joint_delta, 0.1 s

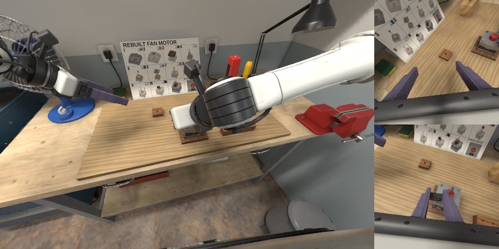R joints 111 31 -101 132 -123 76 94, 465 -40 1039, 68 19 -71, 26 -97 0, 31. L joints 65 55 -43 101 -94 73 -7, 578 204 1071, 49 -51 -70, -72 -69 0, 102. Torso joints 361. Base. Camera 150 -10 1331, 69 -9 -72, -12 -99 0

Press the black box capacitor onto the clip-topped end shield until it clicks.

R503511500502508549544469 B500500500
